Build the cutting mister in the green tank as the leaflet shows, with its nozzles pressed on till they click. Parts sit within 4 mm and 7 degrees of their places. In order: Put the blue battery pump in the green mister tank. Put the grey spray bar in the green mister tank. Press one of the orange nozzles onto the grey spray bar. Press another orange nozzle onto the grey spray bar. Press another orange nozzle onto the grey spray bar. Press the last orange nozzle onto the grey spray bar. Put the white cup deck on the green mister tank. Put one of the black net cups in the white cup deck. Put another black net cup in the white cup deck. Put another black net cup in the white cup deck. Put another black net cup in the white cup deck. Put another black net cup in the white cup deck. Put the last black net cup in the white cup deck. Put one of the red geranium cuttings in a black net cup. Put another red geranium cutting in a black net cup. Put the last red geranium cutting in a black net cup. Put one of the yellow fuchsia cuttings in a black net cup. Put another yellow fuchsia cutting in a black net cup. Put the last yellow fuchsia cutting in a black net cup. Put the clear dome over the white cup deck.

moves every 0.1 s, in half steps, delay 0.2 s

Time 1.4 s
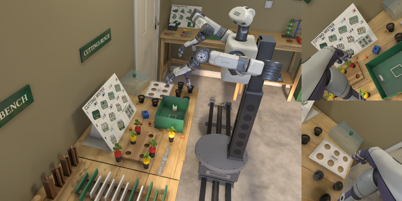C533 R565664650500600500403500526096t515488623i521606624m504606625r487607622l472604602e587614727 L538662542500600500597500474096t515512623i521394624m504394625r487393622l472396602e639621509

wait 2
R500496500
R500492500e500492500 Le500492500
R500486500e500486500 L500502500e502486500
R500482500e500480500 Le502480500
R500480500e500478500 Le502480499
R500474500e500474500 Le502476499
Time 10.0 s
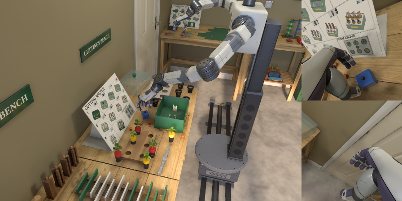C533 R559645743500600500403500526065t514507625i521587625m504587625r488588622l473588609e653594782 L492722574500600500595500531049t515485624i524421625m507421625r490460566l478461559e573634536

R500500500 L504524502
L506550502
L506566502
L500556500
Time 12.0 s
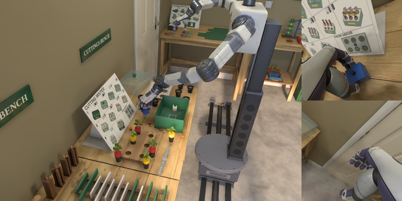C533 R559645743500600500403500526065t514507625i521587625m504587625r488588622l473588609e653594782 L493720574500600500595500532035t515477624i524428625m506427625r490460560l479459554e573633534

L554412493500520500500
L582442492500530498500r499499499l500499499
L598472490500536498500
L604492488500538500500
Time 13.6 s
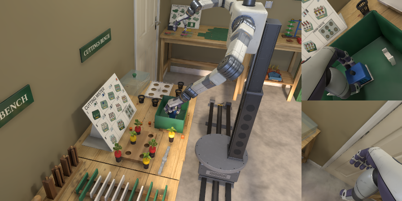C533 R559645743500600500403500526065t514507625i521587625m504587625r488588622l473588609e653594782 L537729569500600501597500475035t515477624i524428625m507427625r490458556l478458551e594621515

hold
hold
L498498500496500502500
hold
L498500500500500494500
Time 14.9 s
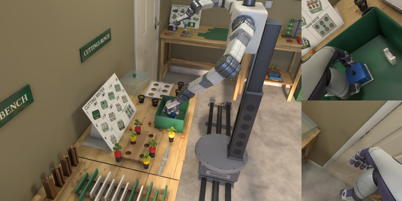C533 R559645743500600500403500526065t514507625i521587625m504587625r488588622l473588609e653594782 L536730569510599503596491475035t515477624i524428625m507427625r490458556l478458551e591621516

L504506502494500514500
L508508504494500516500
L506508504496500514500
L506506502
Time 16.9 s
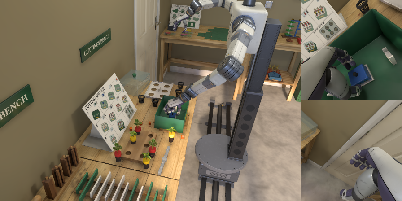C533 R559645743500600500403500526065t514507625i521587625m504587625r488588622l473588609e653594782 L537727569499600499597500475045t515483624i524423625m506423625r490460563l479461558e594621514

Lr500500502
L500500500
hold
hold
L500498500
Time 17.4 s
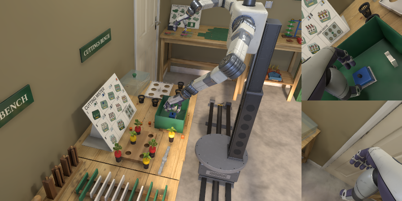C533 R559645743500600500403500526065t514507625i521587625m504587625r488588622l473588609e653594782 L537724569499600499597500475045t515483624i524423625m506423625r490460566l478461560e595619513

R500498500e500504500 Le500500498
Re500514500 Le500504494
Re500522500 Le504510492
Re500528500 Le506512490
Re500526500 Le508512492
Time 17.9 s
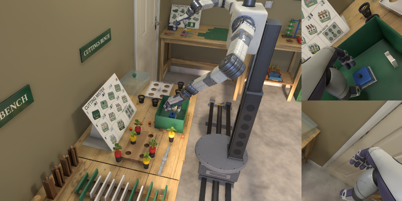C533 R559645743500600500403500526065t514507625i521587625m504587625r488588622l473588609e653596782 L537724569499600499597500475045t515483624i524423625m506423625r490460566l478461560e595620512

R500500500e500524500 L500500500e506512494
R500500500e500516500 Le504508496
hold
hold
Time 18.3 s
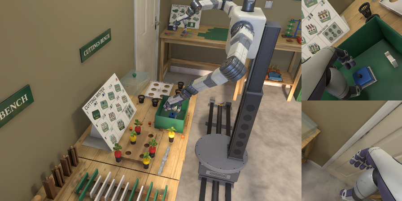C533 R559645743500600500403500526065t514507625i521587625m504587625r488588622l473588609e653601782 L537724569499600499597500475045t515483624i524423625m506423625r490460566l478461560e596622511

hold
hold
hold
hold
Le510510498
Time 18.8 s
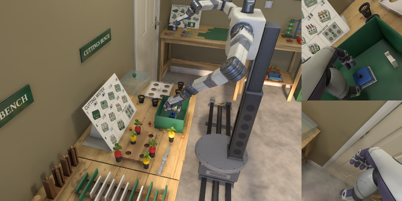C533 R559645743500600500403500526065t514507625i521587625m504587625r488588622l473588609e653601782 L537724569499600499597500475045t515483624i524423625m506423625r490460566l478461560e596622511

hold
Le514514498
hold
Le514514498
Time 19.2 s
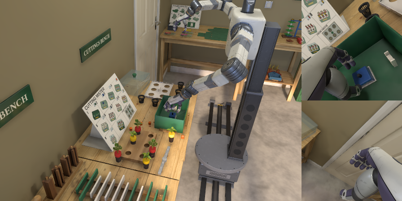C533 R559645743500600500403500526065t514507625i521587625m504587625r488588622l473588609e653601782 L537723569499600499597500475045t515483624i524423625m506423625r490460566l478461560e598623511

hold
Le518518498
hold
L502500500t500497500i500503500m500503500e520518498
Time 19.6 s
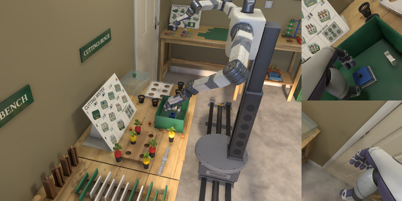C533 R559645743500600500403500526065t514507625i521587625m504587625r488588622l473588609e653601782 L537723569499600499597500475045t515483624i524423625m506423625r490460566l478461560e601626510

L498476498t500495500i500504500m500505500
L500450492i500504500
L495428468t500496500i500504500m500505500
L491426442t500497500i500504500m500505500
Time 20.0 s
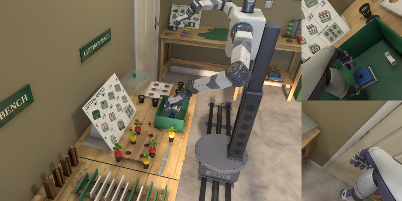C533 R559645743500600500403500526065t514507625i521587625m504587625r488588622l473588609e653601782 L537719568499600499597500475037t515479624i524427625m506427625r490460566l478461560e603624509

L488448414t500497500i500504500
L484472398500502500500t500500501i500500501m500499500
L485492388t501493499i500503500m500503499r500500499l501500499
L485496386500502500500t500498500i500501500m500501500r500500501l501500500
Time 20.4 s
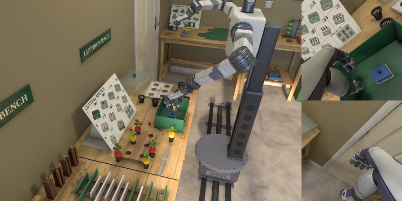C533 R559645743500600500403500526065t514507625i521587625m504587625r488588622l473588609e653601782 L534708553499600499597501475030t515476624i524431625m506431625r490460566l478461560e603603507

R500500500 L485496386500502500500t501492498i500505499m500504499r500500499
L485496388t500501501i500499500m500499501r500500501
L485498388500502498500i500499501
L483498386500502498500i500498501
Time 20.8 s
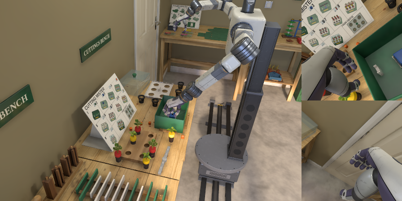C533 R559645743500600500403500526065t514507625i521587625m504587625r488588622l473588609e653601782 L531707531499600499596501473022t516471624i524434625m506434625r490460566l479461559e604596508

L483498386500502500500
L483498388500502500500
L482510392500502500500
L482524396500502500500
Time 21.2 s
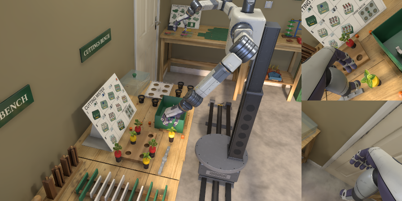C533 R559645743500600500403500526065t514507625i521587625m504587625r488588622l473588609e653601782 L528707511500600499596500472027t515474625i524432626m506432626r490460566l479461560e602595508

L486552414
L492574430e532642501
L497584456
L494574482
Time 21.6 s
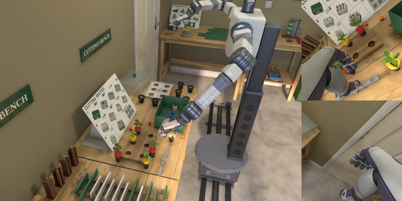C533 R559645743500600500403500526065t514507625i521587625m504587625r488588622l473588609e653601782 L525715490500600500596500471027t515474625i524432626m506432626r490460566l479461560e605616507

L496548498
L498522502
hold
hold
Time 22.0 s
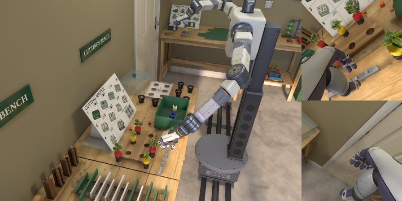C533 R559645743500600500403500526065t514507625i521587625m504587625r488588622l473588609e653601782 L524726488500600500596500471027t515474625i524432626m506432626r490460566l479461560e604631510

hold
L500470500
L500440500
L500406498
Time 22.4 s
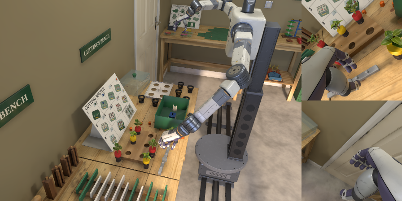C533 R559645743500600500403500526065t514507625i521587625m504587625r488588622l473588609e653601782 L525725488500600500596500471027t515474625i524432626m506432626r490460566l479461560e605629510

L500396502
L498386502500502500500
L498388504
L500386500
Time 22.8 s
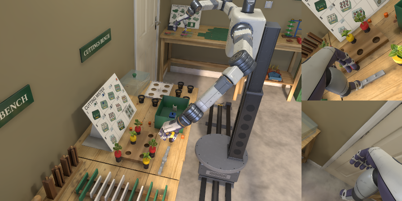C533 R559645743500600500403500526065t514507625i521587625m504587625r488588622l473588609e653601782 L525705488500600499595500470027t515474625i524432626m506432626r490460566l479461560e601604508

L500384498502498500500
L502388498
L502390500
L502408500
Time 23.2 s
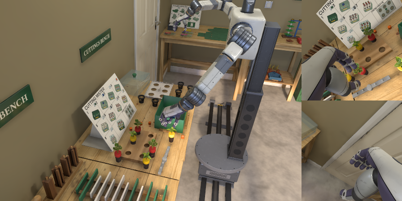C533 R559645743500600500403500526065t514507625i521587625m504587625r488588622l473588609e653601782 L524682488499600499596500471027t515474625i524432626m506432626r490460566l479461560e599582512

L500430500
L500464500
L498486500
hold
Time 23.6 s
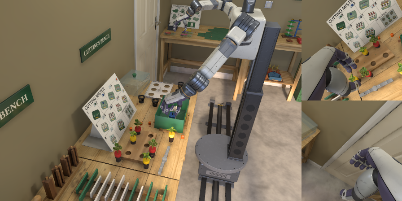C533 R559645743500600500403500526065t514507625i521587625m504587625r488588622l473588609e653601782 L525667488499600499596500471027t515474625i524432626m506432626r490460566l479461560e600571516

hold
hold
hold
L492504506500502502500
L478512513500504508500
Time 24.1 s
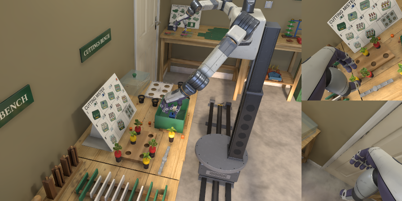C533 R559645743500600500403500526065t514507625i521587625m504587625r488588622l473588609e653601782 L524667488500600499596500471027t515474625i524432626m506432626r490460566l479461560e600571516

L461520525498504514500
L445526537496504520500
L433528548493506524500e498542484
L423528556493504528500e496550484
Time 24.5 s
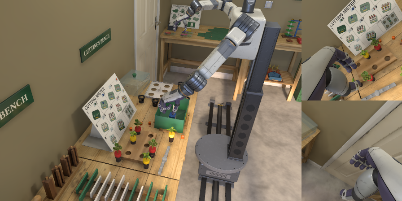C533 R559645743500600500403500526065t514507625i521587625m504587625r488588622l473588609e653601782 L519670491493600499595506468027t515474625i524432626m506432626r490460566l479461560e600576514

L417526562491502532500e498560482
L415520564491498532500e502568480
L419514564489494530500e504578480
L425504562487488528500e508588480
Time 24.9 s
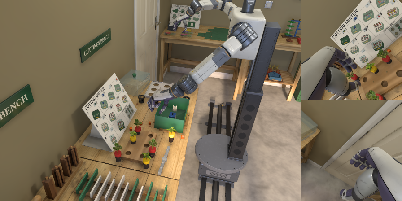C533 R559645743500600500403500526065t514507625i521587625m504587625r488588622l473588609e653601782 L503675503474596494591522465027t515474625i524432626m506432626r490460566l479461560e599587511

L435498559487486524500e510592484
Re500500502 L447490551490482516500e512596488
L463486539490480508500
L483484528492480500500e518602498
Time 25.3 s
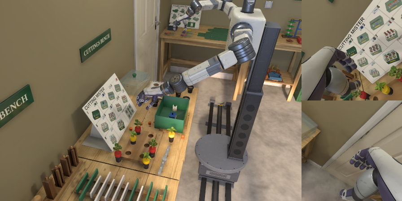C533 R559645743500600500403500526065t514507625i521587625m504587625r488588622l473588609e653601782 L488676515459590484589535470027t515474625i524432626m506432626r490460566l479461560e601604508

L500482520492484494500e524598503
L520486508494486486500e526596509
L536486501496490480500e528592513
L550488497499496478500e530588517
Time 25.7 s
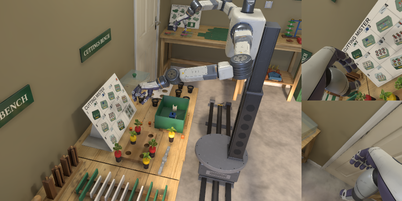C533 R559645743500600500403500526065t514507625i521587625m504587625r488588622l473588609e653601782 L486673520463589474592533480027t515474625i524432626m506432626r490460566l479461560e605623508

L560492493501500476500e530580519
L566494492501504476500e530572521
L570496490503508476500e527564523
L568496490502510478500e525556523
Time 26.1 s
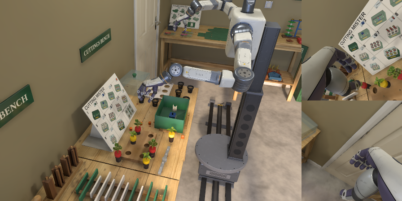C533 R559645743500600500403500526065t514507625i521587625m504587625r488588622l473588609e653601782 L496671519478594473597518482027t515474625i524432626m506432626r490460566l479461560e612640512

L566498490504512482500e523548523
L558500491504512484500e520540518
L550500493504510486500e516532516
L540500495502508490500e512524512
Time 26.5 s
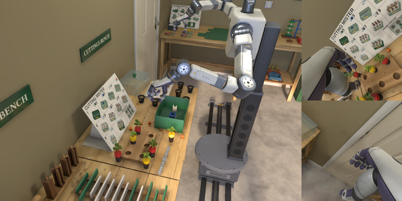C533 R559645743500600500403500526065t514507625i521587625m504587625r488588622l473588609e653601782 L511670517488597477597506475027t515474625i524432626m506432626r490460566l479461560e617650516

L526500497500506494500e510514508
L514500498
L504500498
hold
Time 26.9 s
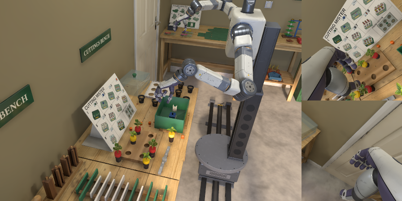C533 R559645743500600500403500526065t514507625i521587625m504587625r488588622l473588609e653601782 L518670516493597478595500470027t515474625i524432626m506432626r490460566l479461560e619654518

hold
hold
L502528486
L507558470
L511588454
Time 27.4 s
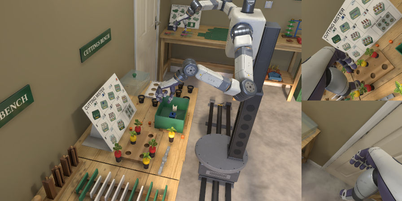C533 R559645743500600500403500526065t514507625i521587625m504587625r488588622l473588609e653601782 L518670516493597478595500470027t515474625i524432626m506432626r490460566l479461560e619654518

L511598446
L511606442
L511606442500500500500
L513604444
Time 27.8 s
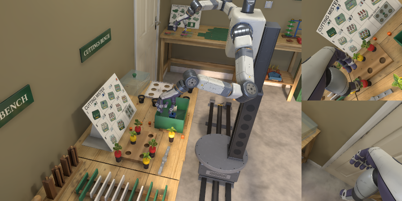C533 R559645743500600500403500526065t514507625i521587625m504587625r488588622l473588609e653601782 L520688507493597478595500470027t515474625i524432626m506432626r490460566l479461560e624660522

L513604444
L511604446500500500500
L509604450
L507592466
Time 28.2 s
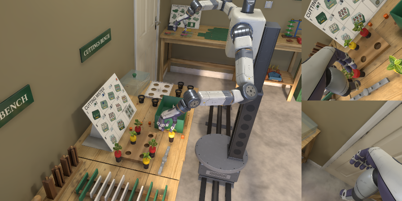C533 R559645743500600500403500526065t514507625i521587625m504587625r488588622l473588609e653601782 L523709495494598479595500470027t515474625i524432626m506432626r490460566l479461560e623663525

L504572484
L502540494
hold
hold
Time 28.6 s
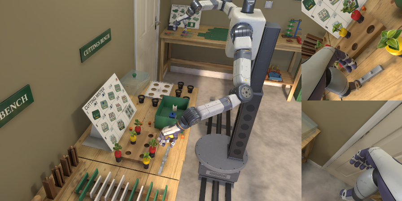C533 R559645743500600500403500526065t514507625i521587625m504587625r488588622l473588609e653601782 L524726489494598479595500470027t515474625i524432626m506432626r490460566l479461560e619666528

hold
hold
L496520500
L494540500
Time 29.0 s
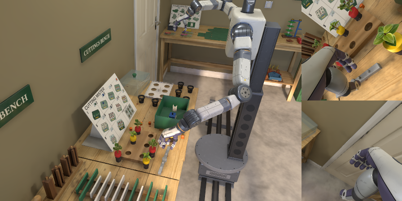C533 R559645743500600500403500526065t514507625i521587625m504587625r488588622l473588609e653601782 L524726489493597479595500470027t515474625i524432626m506432626r490460566l479461560e619666528

L496552502
L498546502
L500528500
L500510500
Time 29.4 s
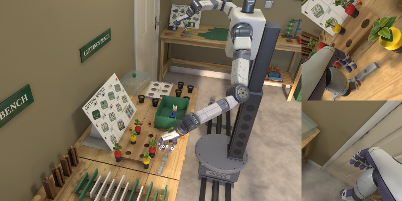C533 R559645743500600500403500526065t514507625i521587625m504587625r488588622l473588609e653601782 L523734489494598479595500470027t515474625i524432626m506432626r490460566l479461560e616668530

hold
L500500500t500493500i500507500m500506500
hold
Lt500493499i500508499m500506499
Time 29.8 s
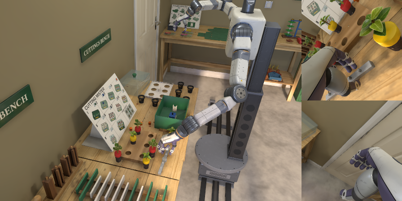C533 R559645743500600500403500526065t514507625i521587625m504587625r488588622l473588609e653601782 L523736489493598479595500470027t515474625i524432626m506432626r490460566l479461560e615668531

Lt500494499i500507499m500506499
Lt500499500i500502500m500505500
Lt500497499i499502499m500501500
Lt501490497i499504498m500501498r500500498l500500499
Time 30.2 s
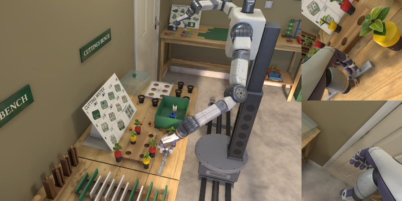C533 R559645743500600500403500526065t514507625i521587625m504587625r488588622l473588609e653601782 L523736489494598479595500470013t515468625i524440626m506440625r490460566l479461560e615668531

Lt501485495i499507498m500504497r500500497l500500497
L500496500t501485495i499508498m499506497r500500497
L500478500r500500497l501500497
L500456500r500500497
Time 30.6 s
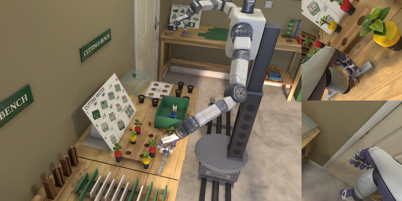C533 R559645743500600500403500526065t514507625i521587625m504587625r488588622l473588609e653601782 L523736489494597479595500470012t515466624i524440626m507439625r490460565l479461558e615668531

L500428498t502487496i498509497m500506498r500500497l501499498
L500410500r500500497l500500498
L502394504
L504392512m500504498r500499497l500500498
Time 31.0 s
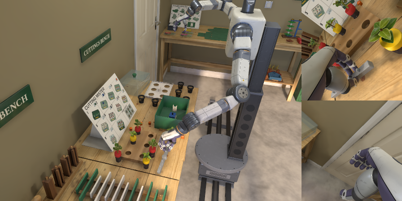C533 R559645743500600500403500526065t514507625i521587625m504587625r488588622l473588609e653601782 L523726489493597479595500470010t515465624i524440626m506441624r490460560l480460555e619665527

L507402536
L511418564500498500500
L516450592r499499499l500499499
L518476606e537528525
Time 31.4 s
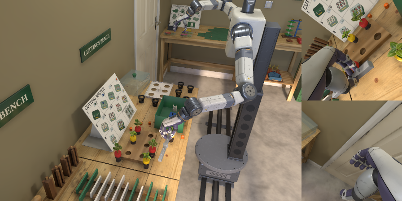C533 R559645743500600500403500526065t514507625i521587625m504587625r488588622l473588609e653601782 L524706494493597478595500470010t515465624i524440626m506441625r491459557l479460552e626661523

L517496614
L517500614502498500500t503487496i498510496r500499499l500499499
L517500614
L519500614
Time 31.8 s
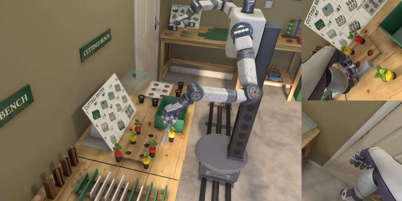C533 R559645743500600500403500526065t514507625i521587625m504587625r488588622l473588609e653601782 L528701515494597478596500471010t515465624i524440626m506441624r490458557l479459552e633667528

L519500614500498500500
L519500614
L519500614
L519498614
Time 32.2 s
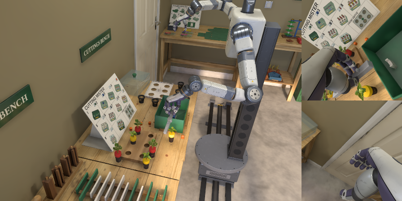C533 R559645743500600500403500526065t514507625i521587625m504587625r488588622l473588609e653601782 L532701537494597478596500473010t515465624i524440626m506441624r490458556l478459551e637673535

L517500612500498500500e497534550
L517502612e493536556
L517514612
L518530604
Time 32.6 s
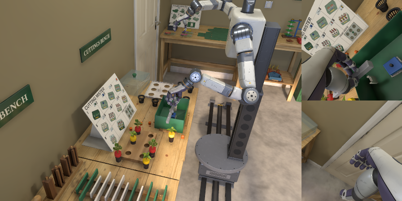C533 R559645743500600500403500526065t514507625i521587625m504587625r488588622l473588609e653601782 L536701560494597478597500474010t515465624i524440626m506441624r490458556l478459551e637679544

L514560584
L511582560502498500500
L507584534
L504570514
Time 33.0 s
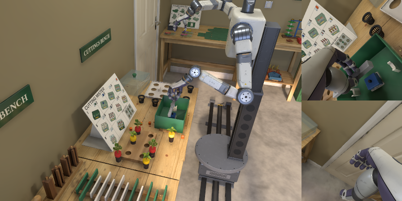C533 R559645743500600500403500526065t514507625i521587625m504587625r488588622l473588609e653601782 L539709579494597478597500474010t515465624i524440626m506441624r490458556l478459551e639684555

L500540502
L500516498
hold
hold
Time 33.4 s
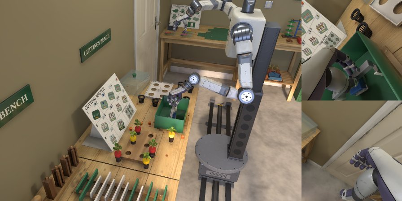C533 R559645743500600500403500526065t514507625i521587625m504587625r488588622l473588609e653601782 L540721582494597478597500475010t515465624i524440626m506441624r490458556l478459551e642685558

hold
L500502500494500510500
L502506498490498520500
L506508498485498526500
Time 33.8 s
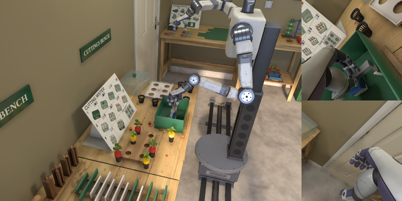C533 R559645743500600500403500526065t514507625i521587625m504587625r488588622l473588609e653601782 L539721582492597477597502475010t515465624i524440626m506441624r490458556l478459551e643685558

L506506498485498524500m500503500
L504506500490500516500
L500506498
L498510498
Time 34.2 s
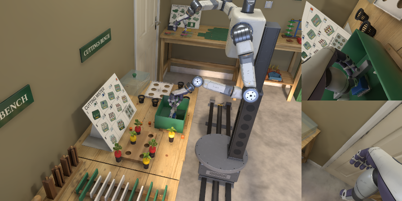C533 R559645743500600500403500526065t514507625i521587625m504587625r488588622l473588609e653601782 L540722582478592469596514475010t515465624i524440626m506442625r490458556l478459551e651685563

L498516498
L500522500e500500498
L502524500e498498492
L500516500e498498490
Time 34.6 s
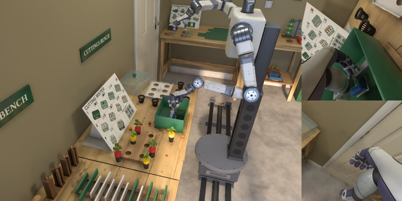C533 R559645743500600500403500526065t514507625i521587625m504587625r488588622l473588609e653601782 L540725581478592468596515475010t515465624i524440626m506442625r490458556l478459551e652685563

Le498498496
L500506500
hold
hold
L500494500
